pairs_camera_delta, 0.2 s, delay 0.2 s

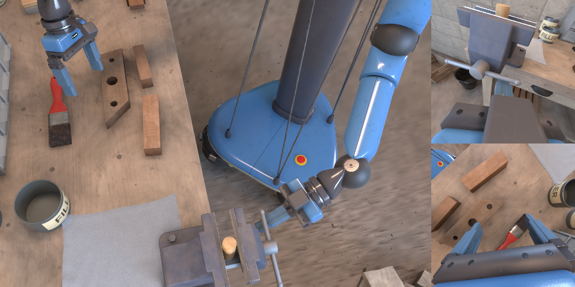R -303 -152 930, 14 73 67, -37 66 -65, 94. L 101 178 874, -84 54 9, -45 -78 43, 0. Camera 880, 2 -49 -87

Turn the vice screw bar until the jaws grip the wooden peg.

R: position x=+3 y=-22 z=+25 rotation rx=-2.0 ry=+13.1 rz=+10.8 | L: position x=+3 y=+2 z=-77 rotation rx=-0.4 ry=-0.1 rz=+0.5
